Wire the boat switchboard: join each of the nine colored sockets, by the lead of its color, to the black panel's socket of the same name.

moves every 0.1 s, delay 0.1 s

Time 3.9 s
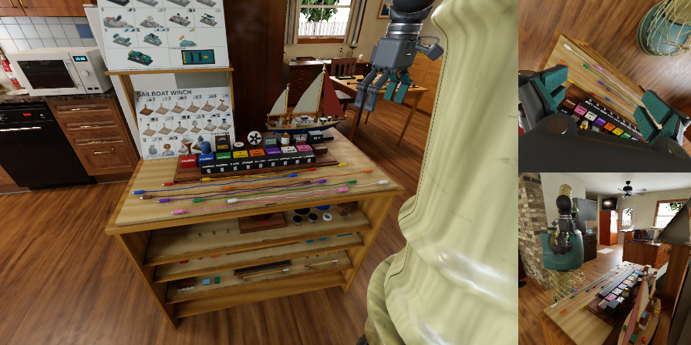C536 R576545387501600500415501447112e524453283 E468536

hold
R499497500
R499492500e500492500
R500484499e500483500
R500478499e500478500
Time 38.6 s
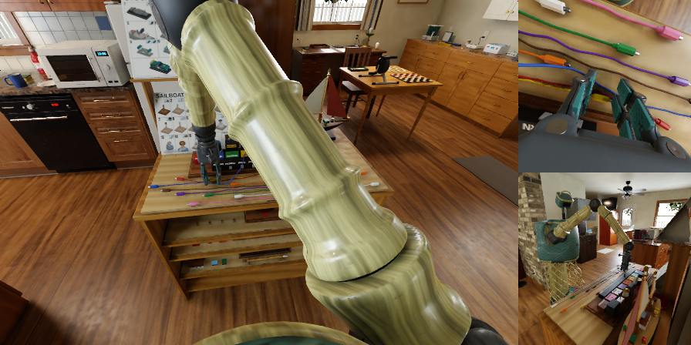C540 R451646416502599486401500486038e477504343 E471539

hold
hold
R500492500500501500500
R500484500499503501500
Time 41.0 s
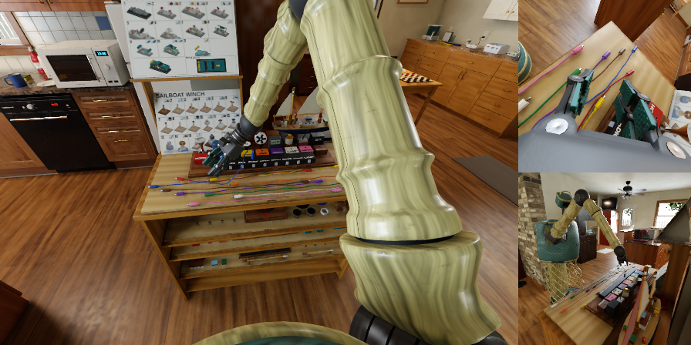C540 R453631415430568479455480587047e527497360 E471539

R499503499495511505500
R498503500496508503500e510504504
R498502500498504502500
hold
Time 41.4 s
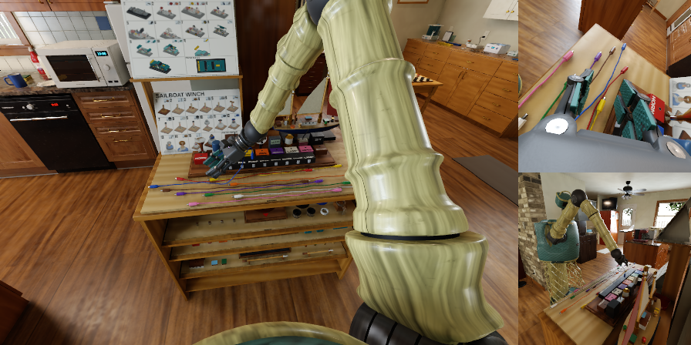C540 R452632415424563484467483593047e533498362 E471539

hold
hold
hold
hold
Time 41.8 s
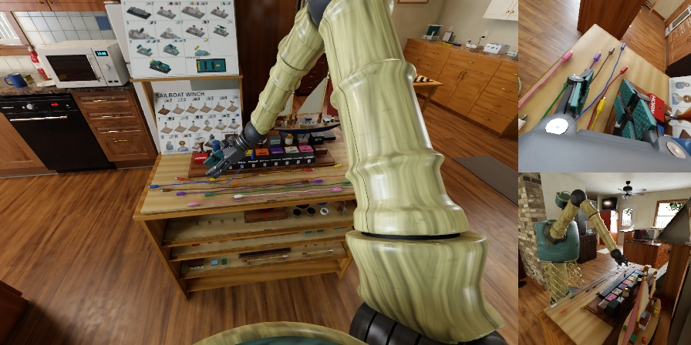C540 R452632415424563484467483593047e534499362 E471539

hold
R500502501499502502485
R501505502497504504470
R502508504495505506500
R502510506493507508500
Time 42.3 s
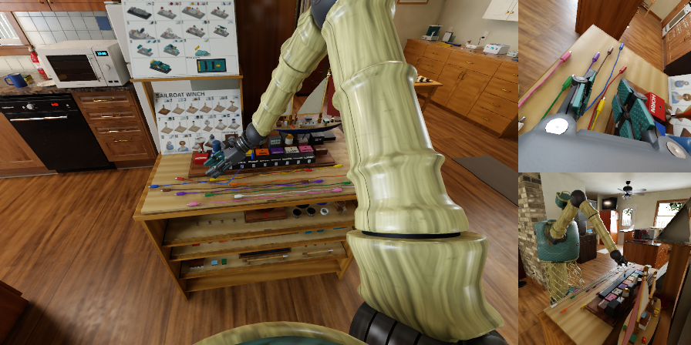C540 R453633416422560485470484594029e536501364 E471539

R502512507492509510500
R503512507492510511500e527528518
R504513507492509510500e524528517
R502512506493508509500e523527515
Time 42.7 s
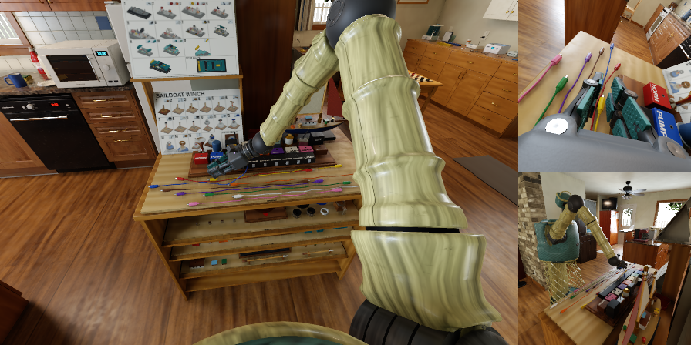C540 R453638418413548490484492598017e546510371 E471539

R501511505494507508500e519524512
R501511503496505506500
R499511502498503503500
R498512500499501501500
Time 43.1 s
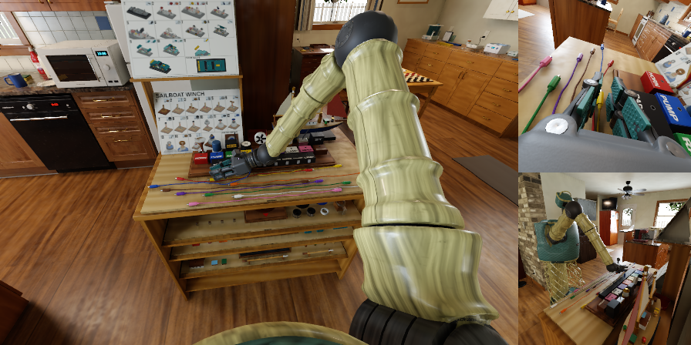C540 R454644421407536495494499600017e554522377 E471539

R498507499
hold
hold
hold
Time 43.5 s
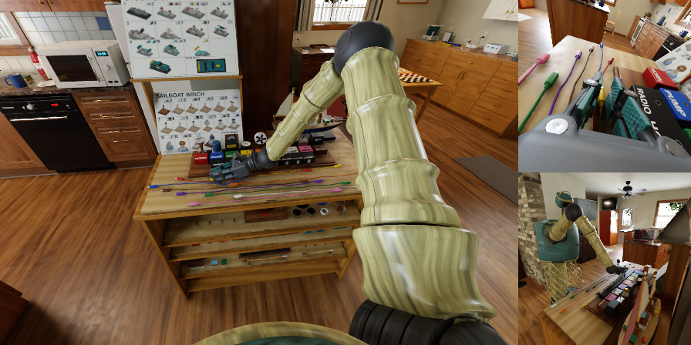C540 R454645421407535495495500600017e554524378 E471539

R500503500500500499483
hold
R499503499
hold
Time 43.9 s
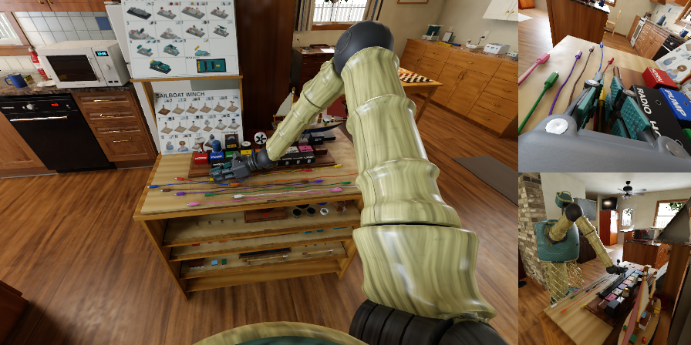C540 R454645421407535495495500600011e554524378 E471539

hold
hold
R500496496501500499500
R502490490502499497500
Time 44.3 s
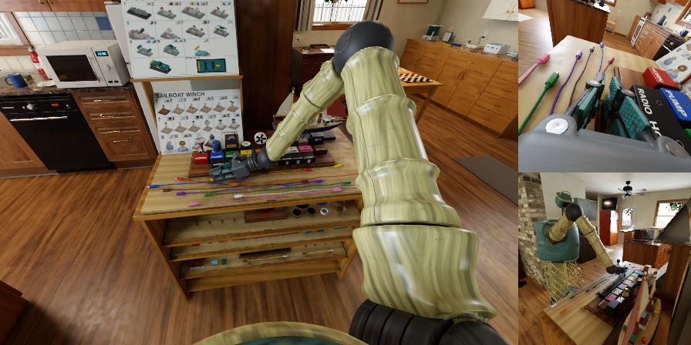C540 R454645420407536495495500600011e555523377 E471539

R504487482504497492500
R506484477505495488500
R507484476506494486500e477455475
R509484480507493485500
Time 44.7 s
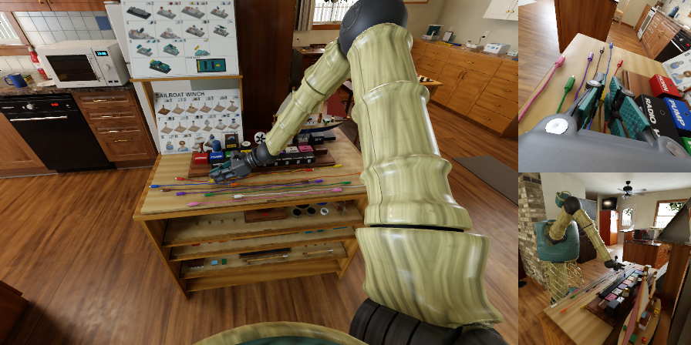C540 R456640413412547493490495599011e553513372 E471539

R511482484507493484500
R512479487507493483500
R513477490508493483500
R513477492508493483500
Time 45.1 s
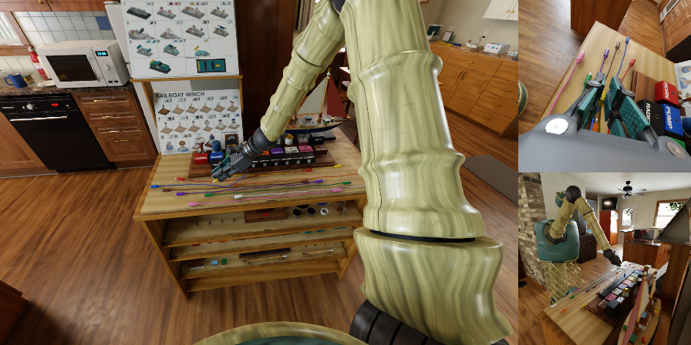C540 R461632407426567492478488597011e541494359 E471539

R514476496507493483500
R515476499507493484500
R515476502507493484500
R515477505507493483500e449483459
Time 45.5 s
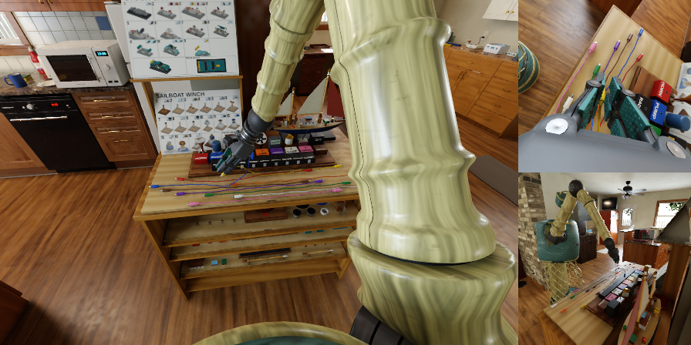C540 R469621405446584494464484592011e520477338 E471539

R514478508508493483500e449489462
R514478511508493483500e452494465
R514479515507493484500
R514482518507494483500
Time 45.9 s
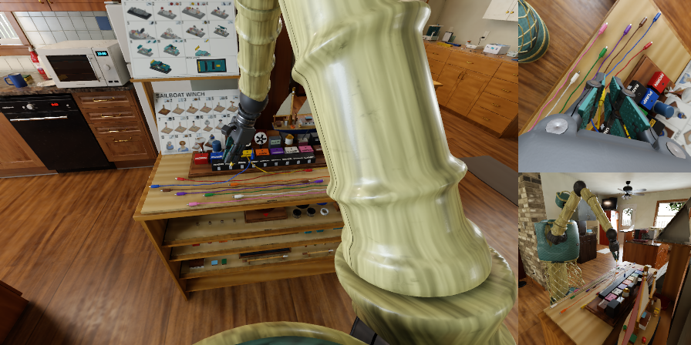C540 R475611410468595499451484586011e501474324 E471539

R512485523508494483500
R510487525508493483500
R509490528508493484500
R508493532508494484500e477514501
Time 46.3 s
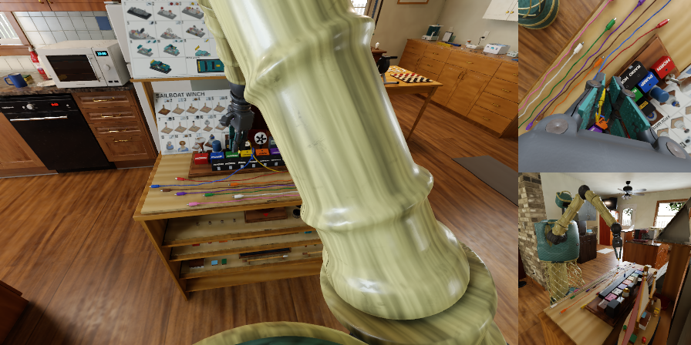C540 R480606421491599508439488579011e484479318 E471539

R507498536508494484500e487514510
R506501540508493483500e484519513
R503506543508493483500e482524518
R500510546508494484500e478530520
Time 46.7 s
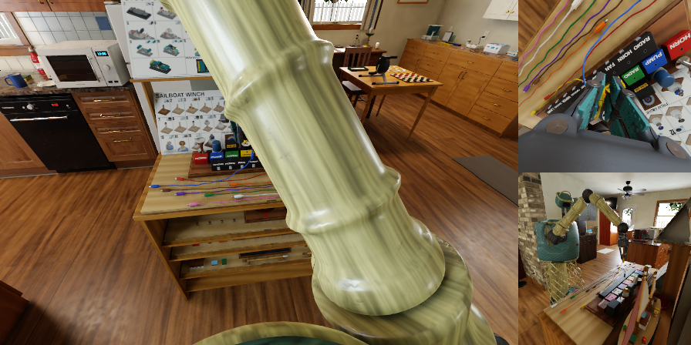C540 R482606437513597518430496571011e479486324 E471539

R499514546507495489500e478534523
R497517542505497493500e484534524
R498518528503498496500
R499517514502499498500
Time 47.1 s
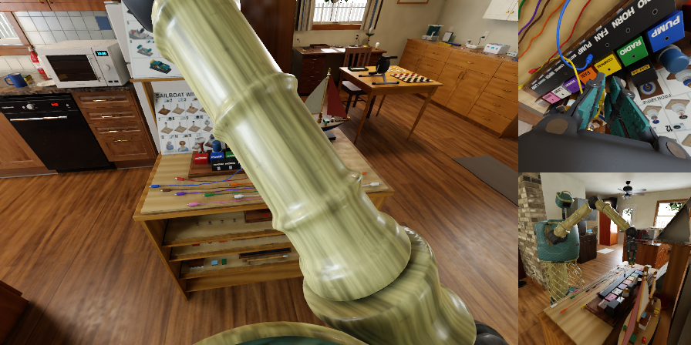C540 R481613453524594525426501568011e472499334 E471539

R500510504
hold
hold
hold
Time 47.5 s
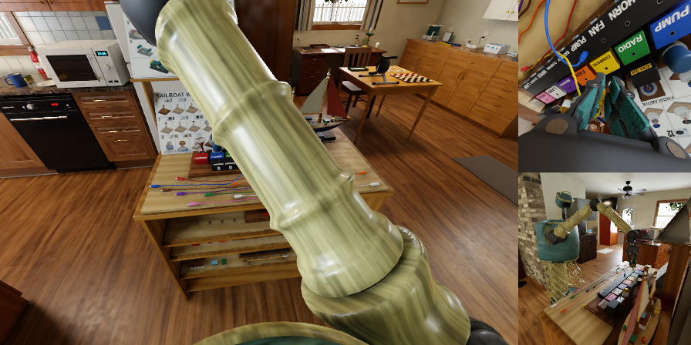C540 R481616455524593526426500567011e472501335 E471539

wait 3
R499507500
R499515499501500501500
R499523499502500503500
R499525498502500503500
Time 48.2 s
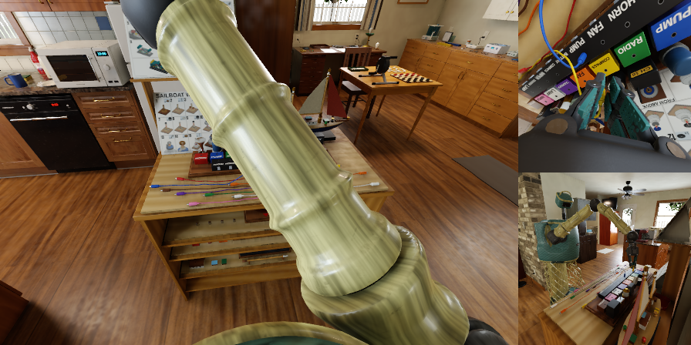C540 R481620455523594527426499567011e472503337 E471539

R499524498501500502500
R499520499
R499514500
R500509500
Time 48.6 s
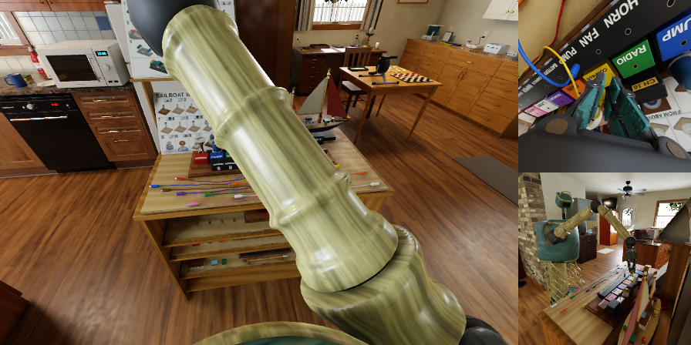C540 R481630454521594528426496567011e471506340 E471539

R500508499
R500508499
hold
hold
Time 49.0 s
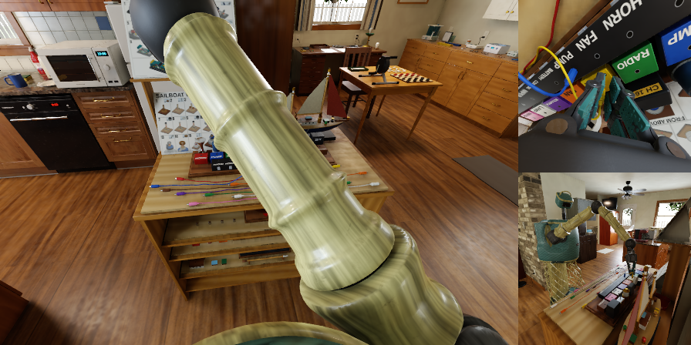C540 R481632454521593529426496567011e470508341 E471539

R500503500
hold
R500503500
R500505500
R500507500499500501500
R500508500498500502500
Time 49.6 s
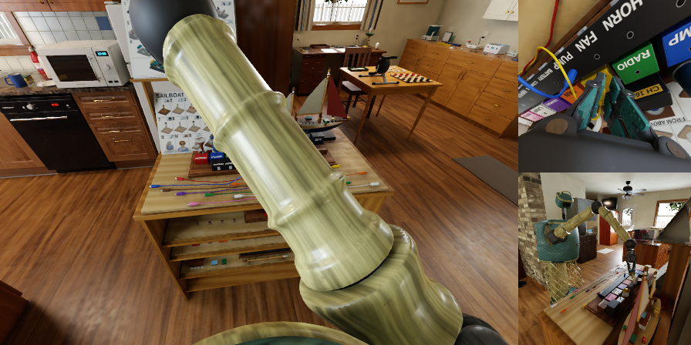C540 R481633454521593529426496567011e470508341 E471539

R500508500496500504500
R500507500493499505500
R500505500493499506500
R500505500495500505500
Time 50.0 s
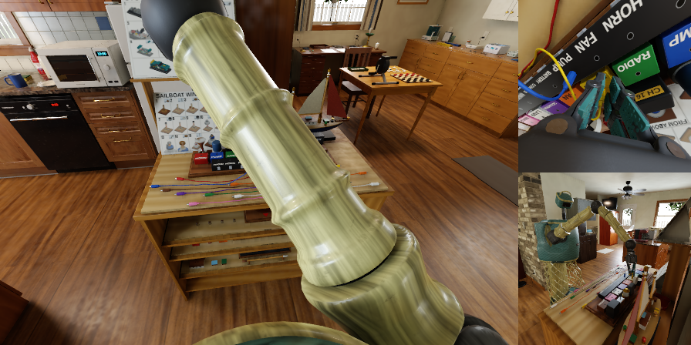C540 R481634454517596524426496567011e476506345 E471539

hold
hold
R499502500
R499498500
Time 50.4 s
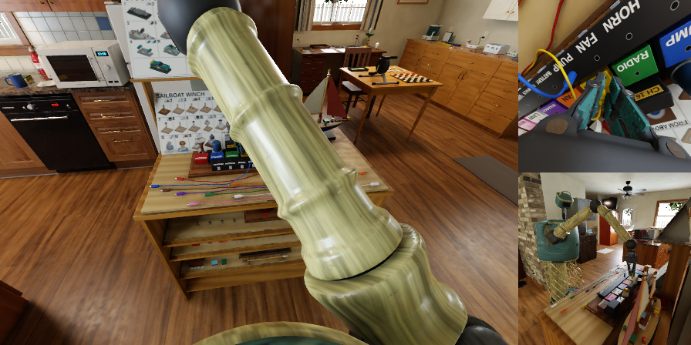C540 R481633455515597522426496568011e478506346 E471539

hold
R499498499
R499498499
hold
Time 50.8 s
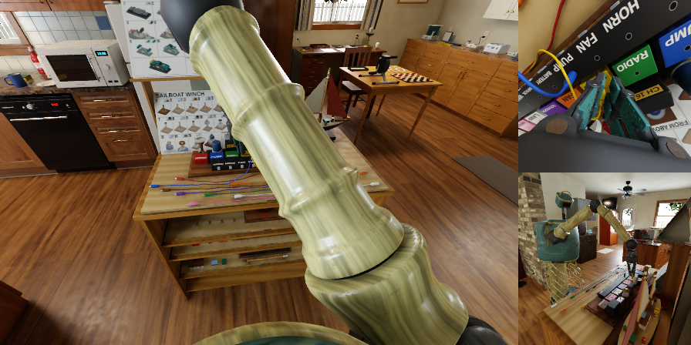C540 R481633454514597521426496568011e479505346 E471539

R499498499500500500510
R499499499500500500508
hold
R500500500
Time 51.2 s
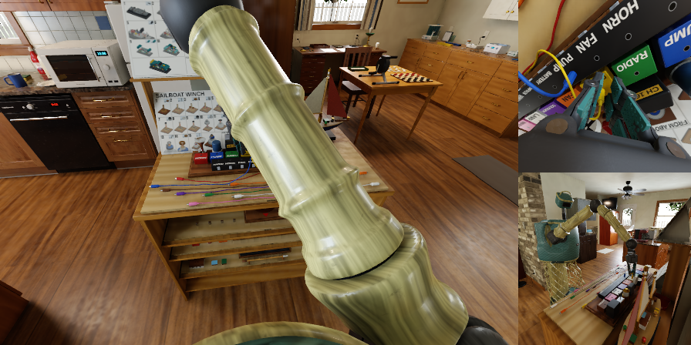C540 R481633454514597520426496568019e479505346 E471539

R500499500
R499491498
R497481495
R495468492
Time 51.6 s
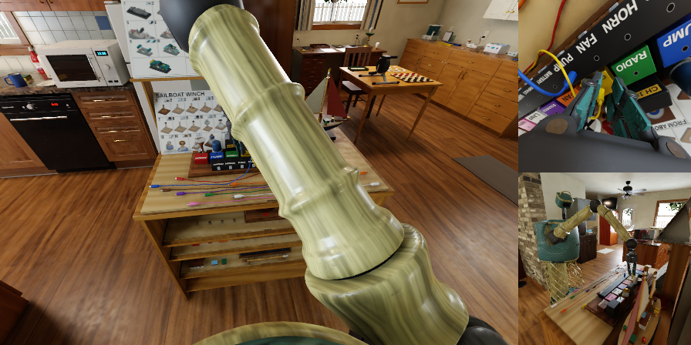C540 R480631454514597520426496568019e479503343 E471539

R495461490500500501500
R495464487496501506500
R497472484492502511500
R500481482491503514500
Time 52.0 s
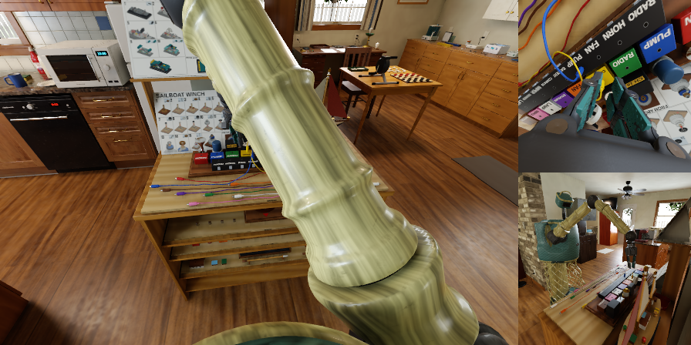C540 R478616449508598517427494569019e486493339 E471539

R501488478490503515505
R501492474490503515500
R502495471490503515511
R503499469489503516500
